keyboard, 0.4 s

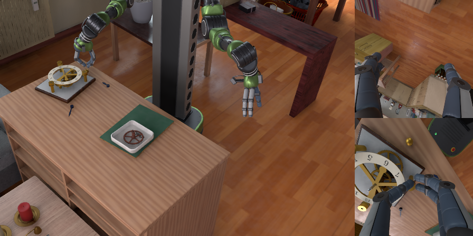R -410 1167 1683, 0 100 1, 98 0 20, 1, tips 0 -8 142, 12 10 144, -12 10 144. L 349 1016 1205, 15 88 -45, 49 33 81, 126, tips 0 75 145, 12 -74 147, -12 -74 147. Base. Camera 2073, 3 67 74, 100 -4 0

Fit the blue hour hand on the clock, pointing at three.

R> d73 f30 s24 q9 z15
